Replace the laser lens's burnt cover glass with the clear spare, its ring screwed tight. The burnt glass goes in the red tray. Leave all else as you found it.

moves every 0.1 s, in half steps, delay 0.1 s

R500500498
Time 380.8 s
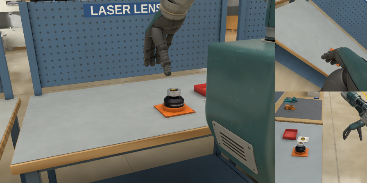C518 R511533399499600499469501595096t515488623i521606624m504606625r487607622l472604602e580474429

B504498506
B515493521
B528486540
B537482554
R499502508 B538481555
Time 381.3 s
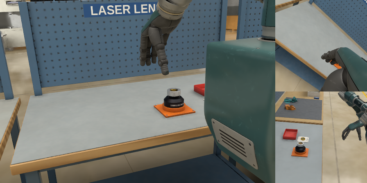C518 R508532403499600499460500592096t515488623i521606624m504606625r487607622l472604602e574474440

B531485544
B517492524
hold
hold
hold
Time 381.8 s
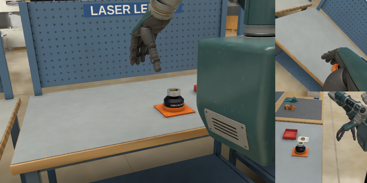C518 R504532406500600499453500588096t515488623i521606624m504606625r487607622l472604602e566473448

hold
hold
hold
hold
hold
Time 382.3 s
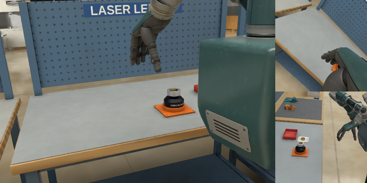C518 R504533407500600499453501588096t515488623i521606624m504606625r487607622l472604602e567474449

hold
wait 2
Rr500497501
Ri501500500m501500500r500476499l501488505
Ri502500500m502500500r501442481l505457504
Ri502500500r502440455l507437480
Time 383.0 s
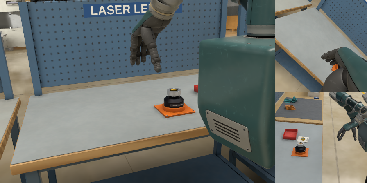C518 R504533407500600499453501588096t515488623i522605624m504606625r487590622l473597606e567474449

Rr502462451l505450456
Rr501489468l503478458
hold
Rr501500497l500502493
R503502505500508500500t500503501i500493501m500496500r501501495l500501496e506492494
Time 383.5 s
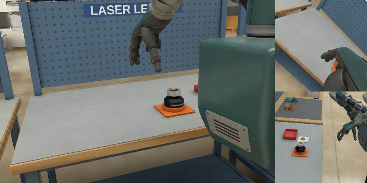C518 R504533407500600499453501588096t515488623i523606624m506606625r489539571l479538563e567474449

R510506528502530499500t500509501i500488501m500491500e521472479
R519508556502552499500t500511501i501486501m500488500e525470478
R528512581502564501500t500511500i501495500m500488500e531480493
R533518600502566501500t500505500i500496500m500495500e540482498
R534520609502566501500t500505500m500496500e538490505
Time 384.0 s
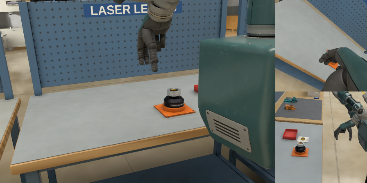C518 R508535420500600500487500599077t515500624i524592626m506592625r490540566l478539560e574468446

R535516607502566501500t500506501i500497500r500500499l500500499e531502516
R535516605500566500500t500501500i500500499m501499500r499500500e524514526
R535518605501566498500t499500500i500501500m501499500
R535518605502566499500t500499500i500501500m500499500
R533520604502566499500
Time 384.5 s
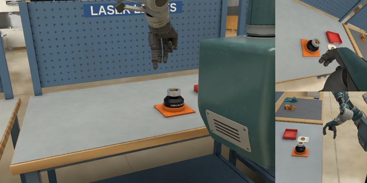C518 R517540448500600499544501590072t515504625i524590625m507590625r490540566l478539559e581471452

R533520604502564499500i500499500l501500500e509510513
R533518606502564501500r501500500e506504506
R533516604502566501500e502514513
R533518604502566501500e498530529
R535520607502564499500e494538534
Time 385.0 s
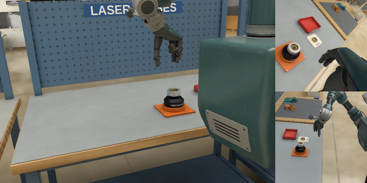C518 R527545475500600499586501551071t515504625i524590625m506590625r490540566l479539559e582475457

R533522604502564499500e490542534
R533528600502564501500e485550537
R528534588502566501500e479554535
R519538562502566501500
R509536532502556499500
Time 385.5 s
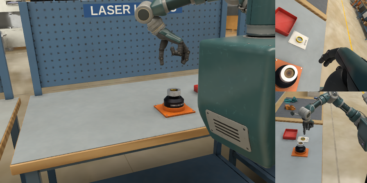C518 R535552501500600499600500495071t515504625i524590625m506590625r491540566l479539559e579487465

R503522509502532499500
R501506498502512501500
hold
hold
R499500498
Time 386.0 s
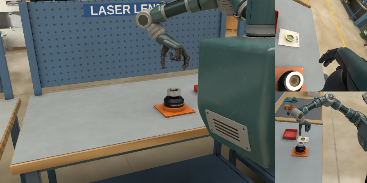C518 R536556503500600500597500474071t515504625i524590625m506590625r491540566l479539559e578490467

hold
R499500496
hold
hold
hold
R499518502
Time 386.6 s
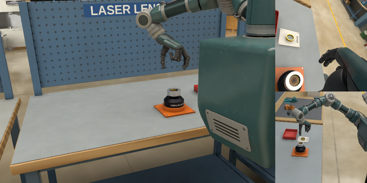C518 R536556503500600500597500475071t515504625i524590625m506590625r491540566l479539559e578490467

R500538508
R501560517
R500566521
R501566517e483538514
R500560513e484534510
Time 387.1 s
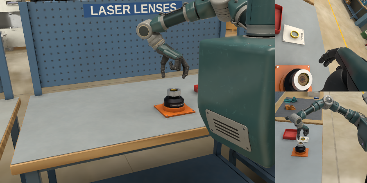C518 R536570508500600500597500474071t515504625i524590625m506590625r491540566l479539559e575498470

R502550509e487530509
R501542504t500501500i500497500m500497500
R500536500t500507500i500491500m500492500
R499536498t500510500i500488500m500488500
R499532496t500510500i500488500m500488500
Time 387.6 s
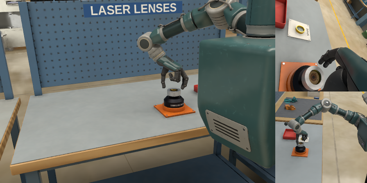C518 R536581510500600500597500474058t515509625i524582625m506582625r491540566l479539559e574504472

R499526496t500509500i500495500m500495500
R497518497t500503500i499497500
Rt500507499i499495500m500496499r500500498l500500499
Rt500508499r500500497l500500498
R497502497t501508499i499493499m500494498
